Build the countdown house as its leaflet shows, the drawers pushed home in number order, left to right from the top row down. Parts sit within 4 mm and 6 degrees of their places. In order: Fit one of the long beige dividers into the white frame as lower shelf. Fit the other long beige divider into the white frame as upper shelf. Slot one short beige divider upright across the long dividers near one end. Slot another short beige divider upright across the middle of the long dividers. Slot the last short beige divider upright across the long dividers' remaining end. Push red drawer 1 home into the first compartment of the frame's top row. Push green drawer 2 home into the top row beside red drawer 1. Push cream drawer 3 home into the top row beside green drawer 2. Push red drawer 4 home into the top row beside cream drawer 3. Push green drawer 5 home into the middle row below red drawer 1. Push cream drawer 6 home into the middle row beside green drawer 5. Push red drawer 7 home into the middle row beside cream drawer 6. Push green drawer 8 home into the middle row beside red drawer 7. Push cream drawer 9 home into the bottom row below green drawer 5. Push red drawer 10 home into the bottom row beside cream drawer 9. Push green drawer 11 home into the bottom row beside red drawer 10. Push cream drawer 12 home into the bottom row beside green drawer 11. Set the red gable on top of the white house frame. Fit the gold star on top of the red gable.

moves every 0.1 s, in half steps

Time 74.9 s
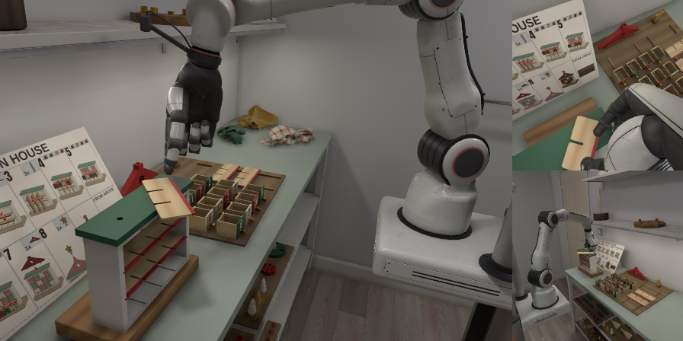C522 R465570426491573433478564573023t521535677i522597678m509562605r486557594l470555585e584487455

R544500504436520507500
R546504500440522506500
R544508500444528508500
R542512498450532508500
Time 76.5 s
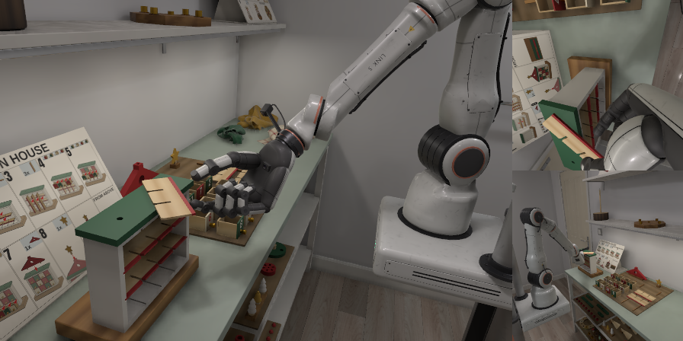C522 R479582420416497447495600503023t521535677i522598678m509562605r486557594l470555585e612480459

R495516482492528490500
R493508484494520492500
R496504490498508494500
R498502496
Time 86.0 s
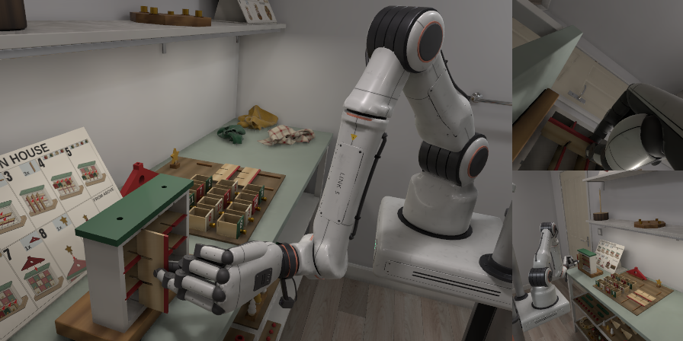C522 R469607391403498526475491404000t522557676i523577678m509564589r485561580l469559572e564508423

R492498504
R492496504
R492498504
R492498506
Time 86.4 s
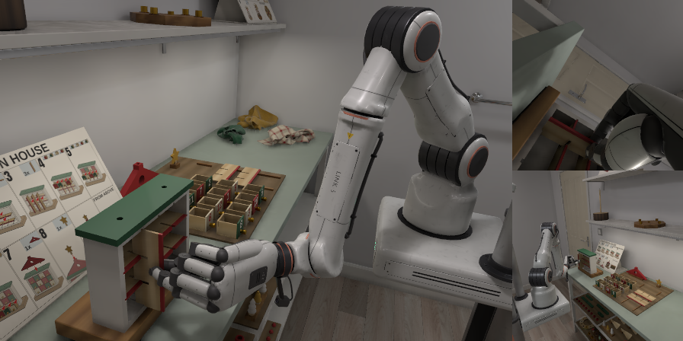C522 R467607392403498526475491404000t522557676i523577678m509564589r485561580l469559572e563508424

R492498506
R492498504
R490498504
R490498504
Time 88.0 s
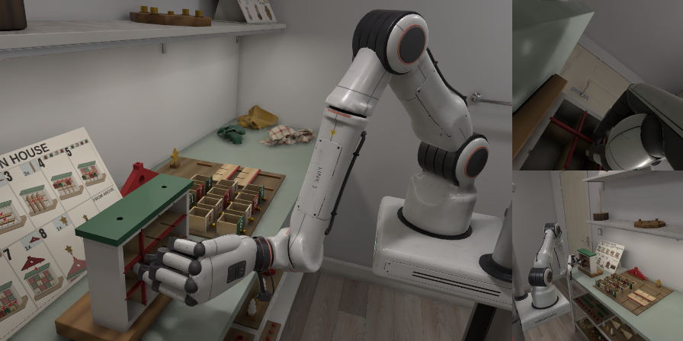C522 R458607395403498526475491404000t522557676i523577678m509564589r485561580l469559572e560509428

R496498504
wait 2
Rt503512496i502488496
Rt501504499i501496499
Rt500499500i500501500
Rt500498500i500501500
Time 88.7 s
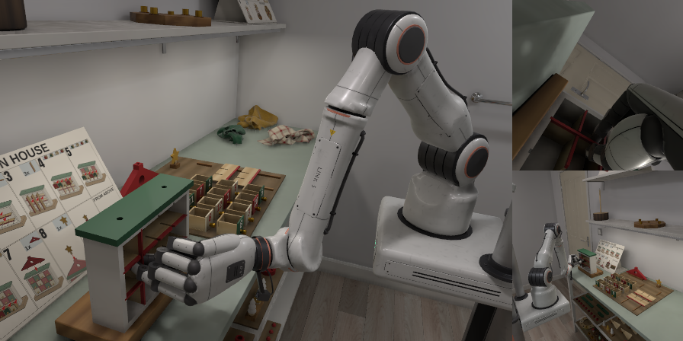C522 R458607395403498525475491404000t521556677i523578679m509564589r485561580l469559572e559509428

Rt500498500i499502500
Rt500498500
Rt500494500i499505499m500499502r500499502l500499502
Rt500489500i499511499m500501505r500498506l500500504
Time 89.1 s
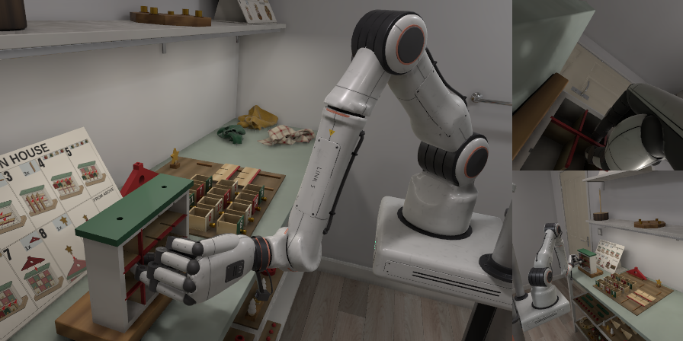C522 R457607395403498526475491404000t521552677i523581678m510564590r485560581l468559573e559510428

Rt500485500i499516500m500499507r500498505l501497507
Rt500486500i499514500m499498511r500498509l501498504
Rl502496505
Rm499501505r500499507l501498504
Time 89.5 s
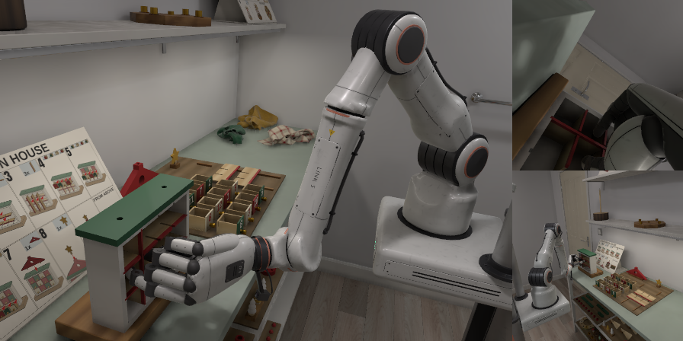C522 R457607395403498526475491404021t521537677i522597678m509562602r486557590l469555580e559510428

Rm500500503r500500503
Rm500500503r500500503l501500502
Rl501501502
Rm500500502
R506498500
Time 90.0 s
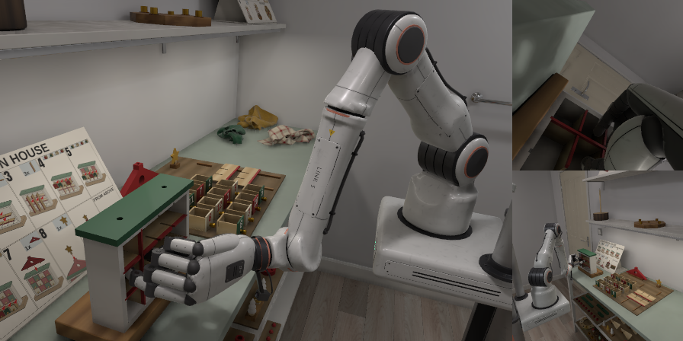C522 R457607395403498526475491404023t521536677i522597678m509562605r486557594l470555584e559510428

R518498495
R530496493
R544490492502494500500
R552478498504488500500
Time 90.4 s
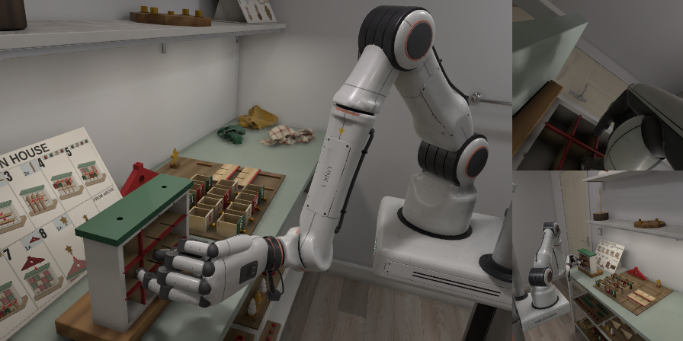C522 R465606393403498522478492403023t521536677i522597678m509562605r486557594l470555584e562508427

R551454514506482500500
R541432528508476504500
R532416543508474508500
R522412551508476510500
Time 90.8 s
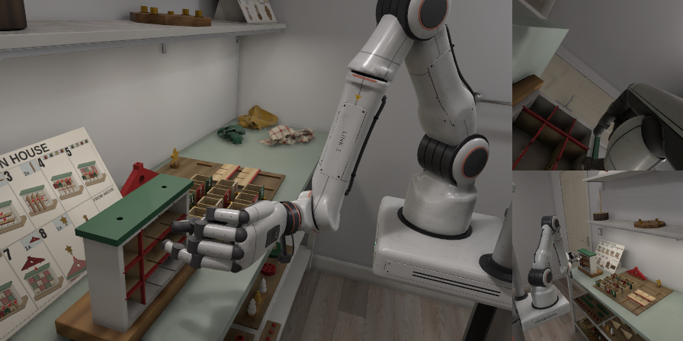C522 R472594397400495507493497400023t521536677i522597678m509562605r486557594l470555584e571496440

R512418560512480512500
R503434568514484511500
R497454582516488509500
R498470598518490507500
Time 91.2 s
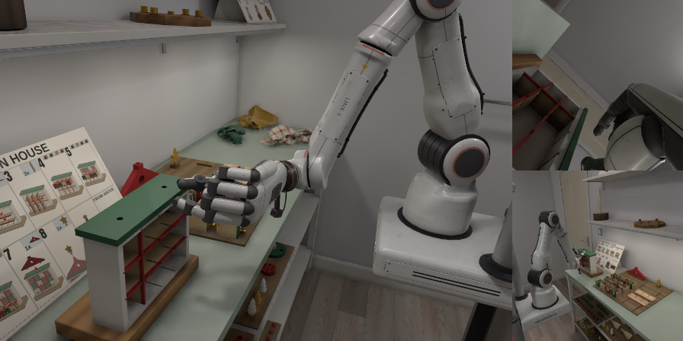C522 R474578413401487492507509401023t521536677i522597678m509562605r486557594l470555584e582487455

R504480608520490505500
R513488612524492505500
R521494611526494503500
R527500613528494501500
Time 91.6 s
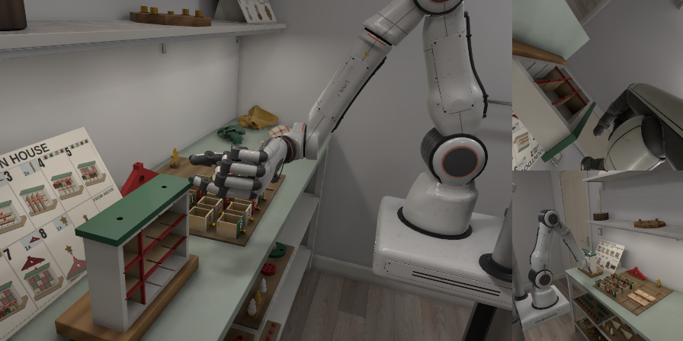C522 R478577436403487482514528405023t521536677i522597678m509562605r486557594l470555584e590484465

R529506613530494501500
R527510611532494499500
R523516611534492497500
R519520611538490496500
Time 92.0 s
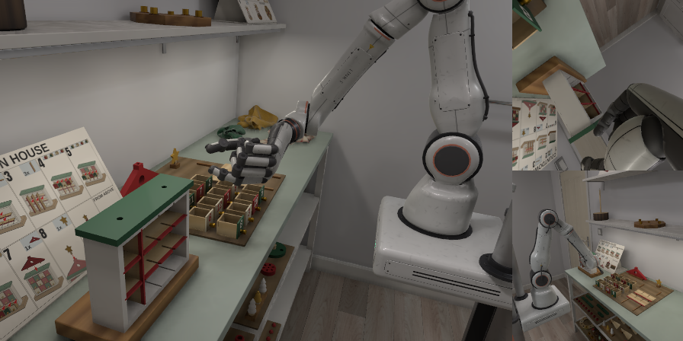C522 R484580459404494471522550416023t521536677i522597678m509562605r486557594l470555584e596483471

R517522613542488496500
R516520609542488494500
R519520611546486492500
R516520607548484492500
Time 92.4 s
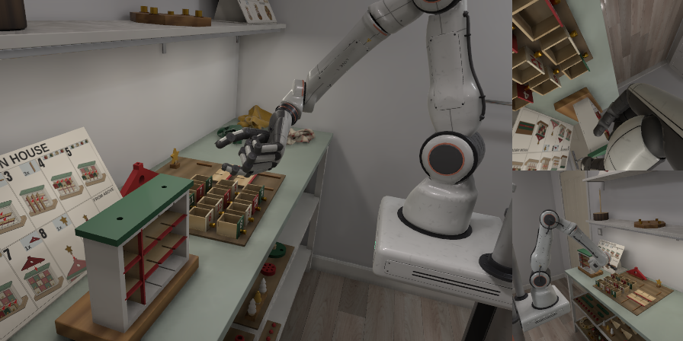C522 R488586482409509460533572439023t521536677i522597678m509562605r486557594l470555584e597484476

R514518606548482490500
R514518606548480488500
R514518602547480486500
R514516602549480486500
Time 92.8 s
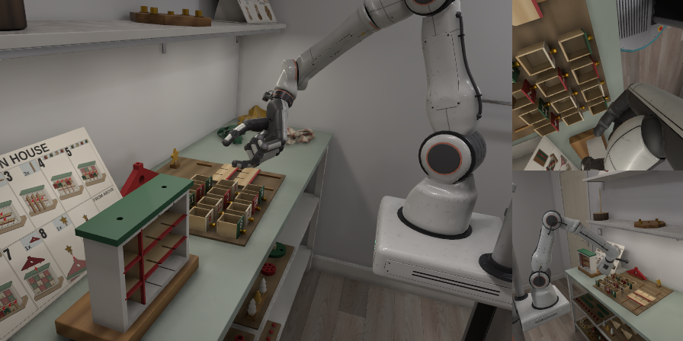C522 R492591501417528453546584470023t521536677i522597678m509562605r486557594l470555584e595485480

R514516598547480486500
R514516596547480484500
R512516596547480482500
R512516594545478482500
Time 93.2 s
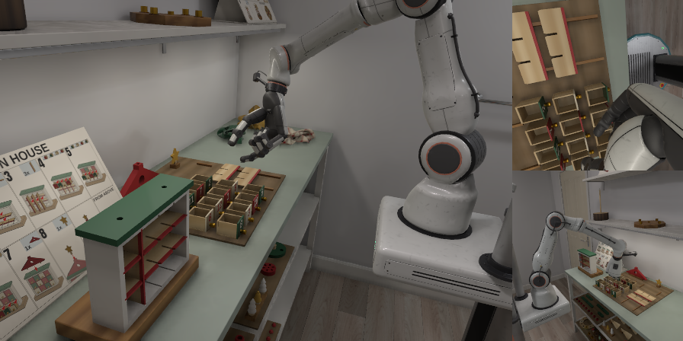C522 R496596524431556454558580511023t521536677i522597678m509562605r486557594l470555584e592487483

R512516594545478480500
R512516596545478480500
R512516592543478478500
R512518594545476476500
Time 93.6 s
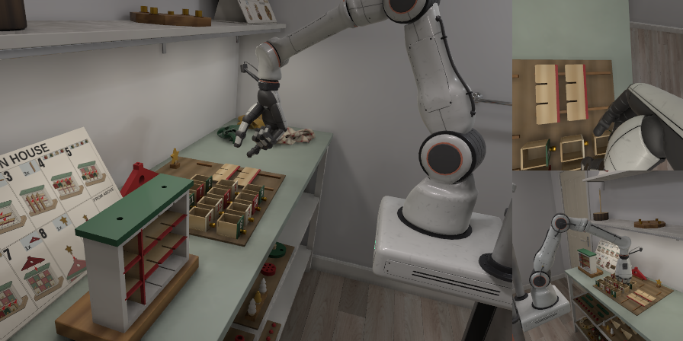C522 R500602545450579464564562546023t521536677i522597678m509562605r486557594l470555584e587490487

R512518592543476476500
R512520594541476476500
R512522594541474474500
R512524590541474474500
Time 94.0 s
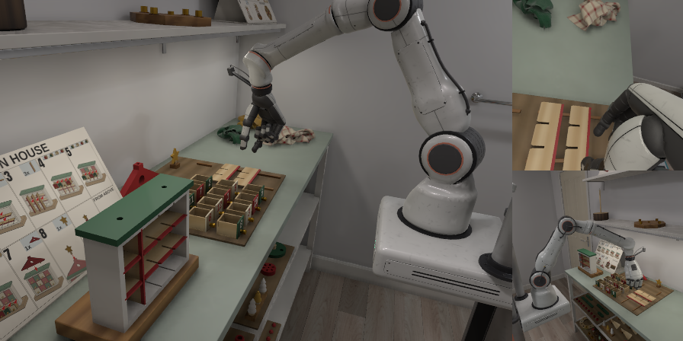C522 R504607566471594481561533572023t521536677i522597678m509562605r486557594l470555584e580494491

R509528584539474474500
R509532576535474473500
R504534558529474475500
R501536536521478481500
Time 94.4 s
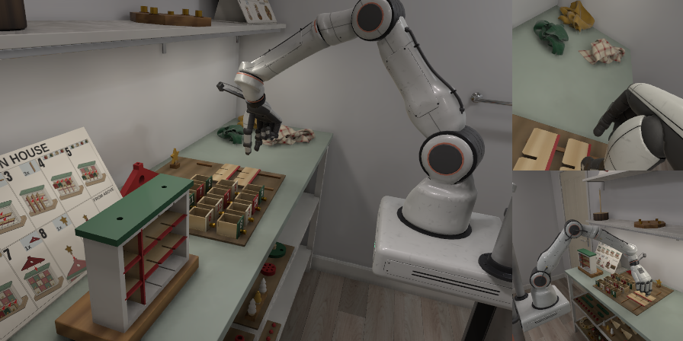C522 R506615582492600498548506587022t521536677i522597678m509562605r486557594l470555584e573500495

R503528520514488489500
R502516506508498496500
R502506500
hold
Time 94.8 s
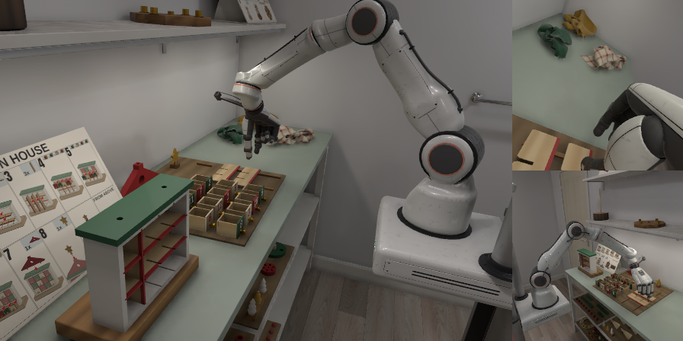C522 R507619583496600502546500589023t521536677i522597678m509562605r486557594l470555584e570503496

hold
hold
hold
R500498498
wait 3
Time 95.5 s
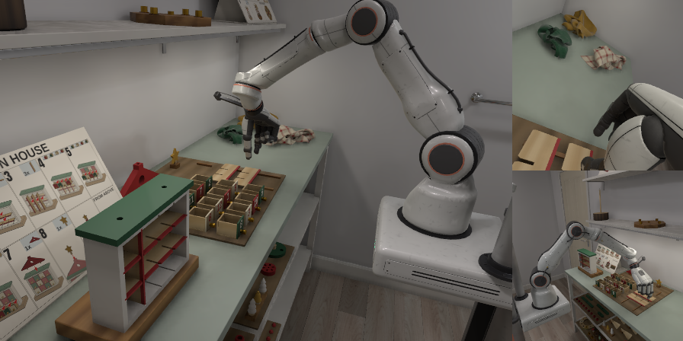C522 R506619583496600503546500589023t521536677i522597678m509562605r486557594l470555584e570503496

R500518496
R498540496
R498554496
R500552498500500502500
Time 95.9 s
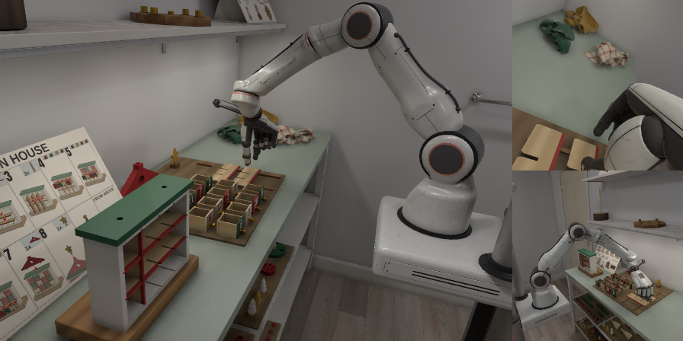C522 R506626583496600502546500589023t521536677i522597678m509562605r486557594l470555584e567506497

R502538498
R504520500
R502510500
R502506500
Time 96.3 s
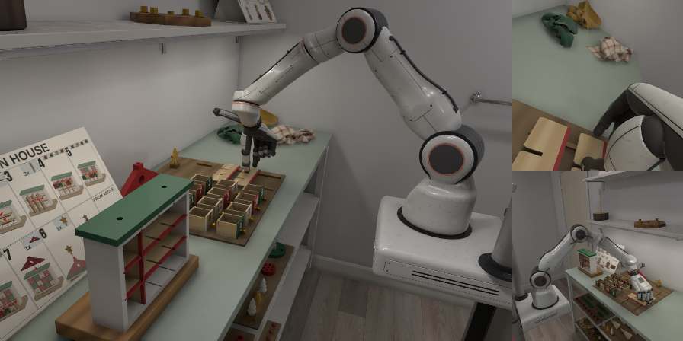C522 R506632583495600502546500589022t521536677i522597678m509562605r486557594l470555584e565508499

R502506500
hold
hold
Rt501502500i500499500
Rt501504500i500497500
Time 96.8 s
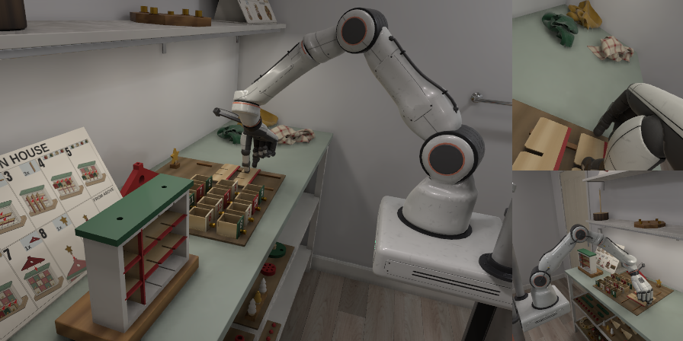C522 R505632583494600502546501589022t520536676i522597678m509562605r486557594l470555584e565508499

hold
Rt501504500i500497500
Rt501505500i499496500
hold
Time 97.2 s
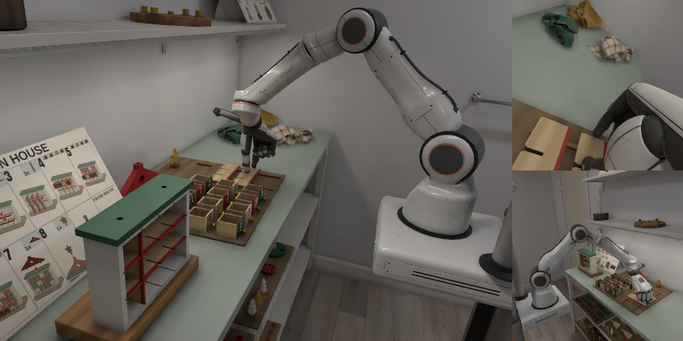C522 R505632583494600502546501589020t520537677i522594678m509562605r486557594l470555584e565508499

Rt501505500i500496500
Rt500505500i500496500
Rt500499500i500495500
hold
Rt501503499i500498499
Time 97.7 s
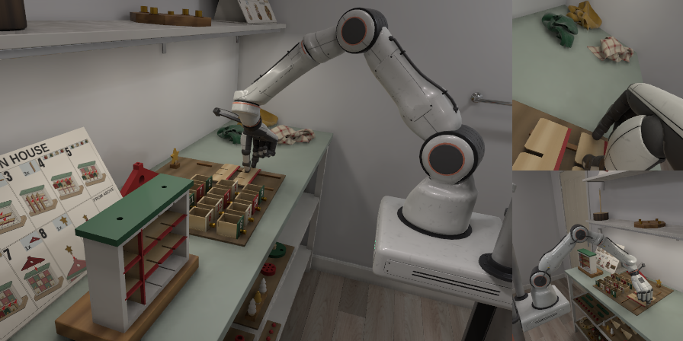C522 R506632583495600503546500589015t521539677i522590678m509562605r486557594l470555584e565508499

Rt501508498i501495498m500500498r500500497l500500498
Rt501513497i501491497m500499495r500500496l501500496
Rt501513497i501489497m500499495r500500496
Rm500500495r500500496l501501496
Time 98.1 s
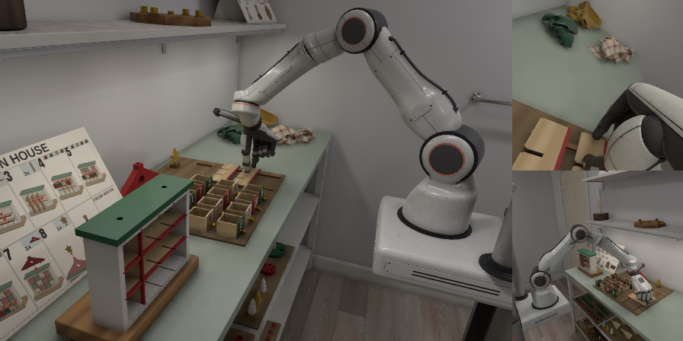C522 R505632583495600503546500589014t521540676i521590678m509561601r486557590l470556581e565508499

R504502498m500500495r500500496l501501496
R504494498r500501496
R502474496m500500496r500501496l500501497
R500452494m500500496r500501496l500501497
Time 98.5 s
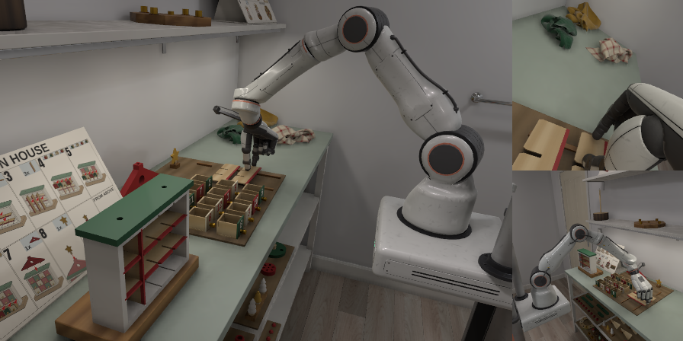C522 R506629583495600503546500589014t521540676i521590678m509562596r486558585l470557576e566507498

R497434478500498500500
R492426460500496500500m500500496r500501496l500501497
R485426437500496500500
R483436419500496500500i502489497m500501497r500501497l500501498
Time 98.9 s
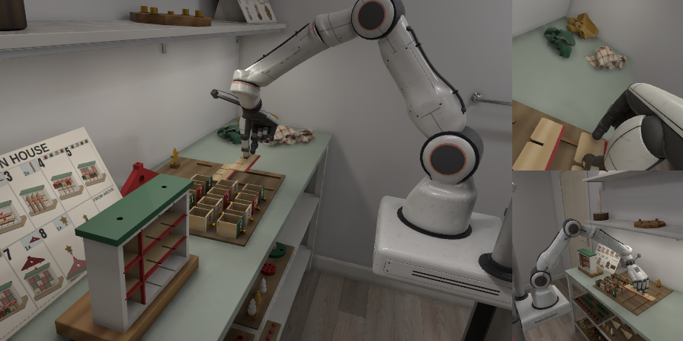C522 R504615575494600503544500590014t521540676i521590678m510562592r486558581l469558573e571499491

R478444409500496500500m500502498r499502498l500501499
R478448405498496498500
R478452401498494498500
R478454399498494500500
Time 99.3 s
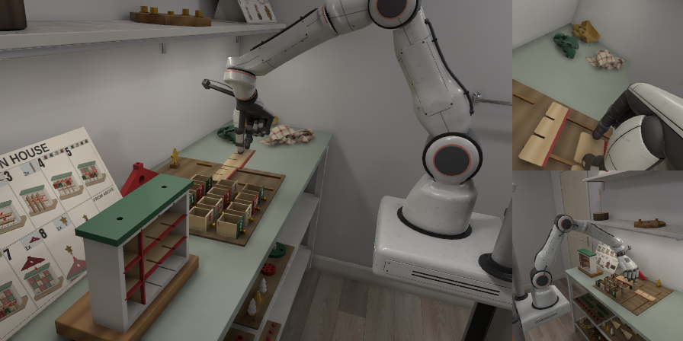C522 R498603552494600503540499592015t521541676i522590678m510564589r486560580l469559572e576493480

R478456399498496500500
R478456401498496500500
R478456399498494500500
R478456401
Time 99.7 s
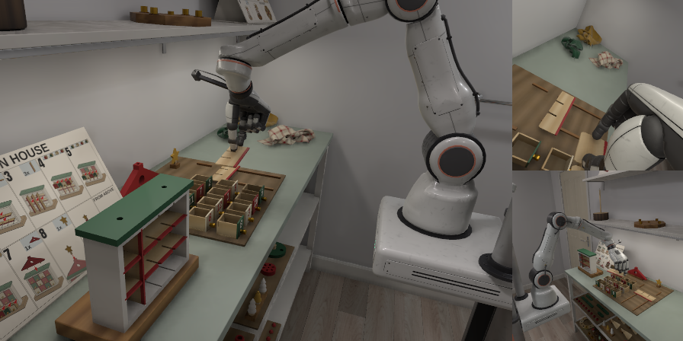C522 R493593530493600504537499593015t521541676i522590678m510564589r485560580l469559572e580489471

R476454399496496500500
R476456401498494500500
R478456399498494500500
R478456401
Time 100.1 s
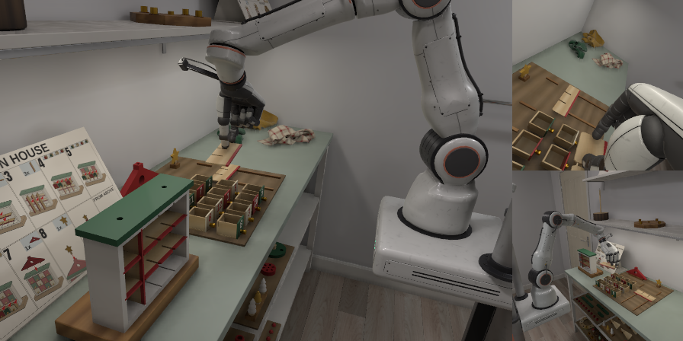C522 R488584508493600504534499594015t521541676i522590678m510564589r485560580l469559572e583487464

R476454399498496500500
R474456401498494498500
R474458401496494500500
R474460401496496500500
